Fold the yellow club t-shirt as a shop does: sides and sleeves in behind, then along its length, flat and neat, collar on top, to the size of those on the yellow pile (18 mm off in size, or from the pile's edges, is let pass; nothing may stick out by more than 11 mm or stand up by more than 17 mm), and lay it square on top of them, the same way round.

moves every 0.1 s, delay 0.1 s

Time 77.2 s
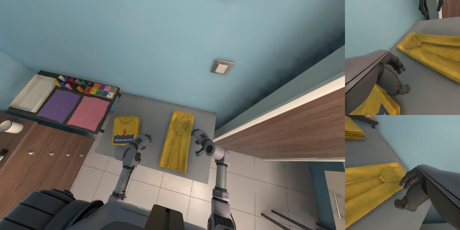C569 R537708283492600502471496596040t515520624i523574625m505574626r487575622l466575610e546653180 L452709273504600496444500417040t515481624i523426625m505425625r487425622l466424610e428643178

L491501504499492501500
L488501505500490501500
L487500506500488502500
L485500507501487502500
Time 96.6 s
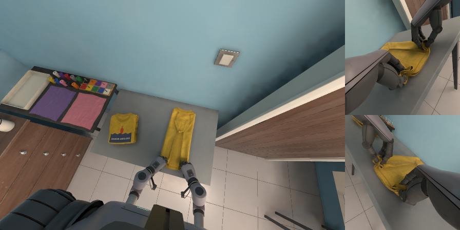C569 R517726233487598514473483595000t517547620i522561625m505560625r488556621l470557609e523635143 L484726241518598506433517428000t516454620i522440625m505442624r489445622l470445610e436634164

Rt503524486l500499500 Lt504474485l500501500
Rm500488495 Lt504473485i498523490
L500502500m500511496r500502499
Ll500501500
Rr500499500 Lt504472484
Li498524490m500511495r500502500
hold
Lr500502500l500501500
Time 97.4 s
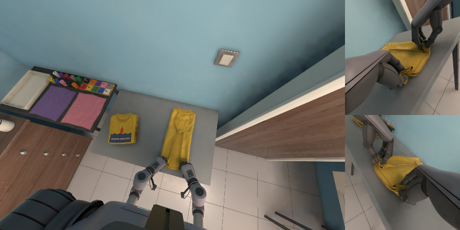C569 R517726233487598514473483595000t517547620i522561625m505560625r488556622l470556609e522635143 L484725241518598507433517428000t516454621i522440626m505442625r489446622l471446610e436634164

R499501500 L500502500m500512495
R500499499 L500499499499500500500r500502499
R500496498499499501500 L499496498
R500493497t503525486r500499500 L499493498499501500500t504471483i498525489r500502499
R500490497499499501500i498478491l500499500 L499491497498501500500l500501500
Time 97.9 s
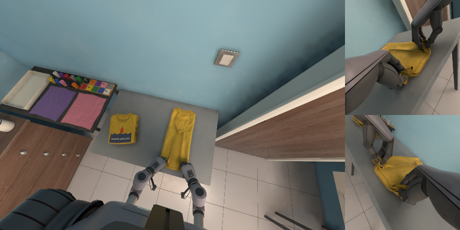C569 R517724233486598513472483594000t516547620i522561625m505561625r489555622l470556609e523634141 L484724241518598506433517428000t516454621i522440626m505442626r489448622l471447610e435633163

R500489497499499501500r500499500 L498490497
R500489497 L498489497499501500500m500513494r500501500
R500489497499499501500m500486494 L499488497499502500500
R500488497498499501500r500499500 L498487497498502499500r500501500
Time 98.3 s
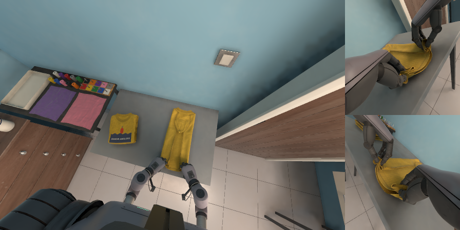C569 R517720231485598512471484594000t516548620i522561626m505561626r489555622l470555609e524632138 L483720239518598504432515428000t516453621i522440626m505442626r489449621l471448610e433631161

R500486497498499501500t504525485 L499487497
R500485497499498501500l500499500 L499486498499501500500
R500485496499498500500i498477490 L499485497498501500500
R499484496499499500500 L499484497498501500500
